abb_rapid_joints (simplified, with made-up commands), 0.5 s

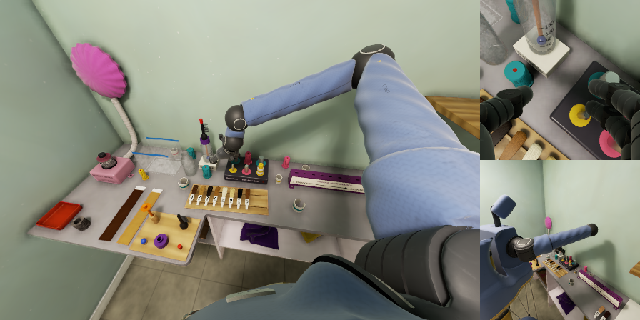R joints 102 41 -116 124 -60 -35 -111, 754 -151 158, 56 7 -83, 15 -99 2, 68, tips 0 -46 176, 15 45 178, -15 45 178. Torso joints 817. Head -19 44. Camera 135 -33 756, 68 -23 -70, -33 -95 0
MoveAbsJ [101.7,40.6,-115.5,124.3,-59.5,-35.3,-111.4], v10, fine, tool0;
g_MoveTo 68.5;
Set_thumb [0.0,-46.0,176.4];
Set_index [15.2,45.0,177.8];
Set_middle [-15.2,44.8,178.3];
Set_torso [816.9];
Set_head [-19.1,44.1];

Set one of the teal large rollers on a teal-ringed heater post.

MoveAbsJ [97.9,32.2,-114.5,117.0,-54.3,-37.0,-116.5], v300, fine, tool0;
g_MoveTo 69.0;
Set_thumb [0.0,-46.3,176.4];
Set_index [15.2,45.5,178.6];
Set_middle [-15.2,45.2,178.4];
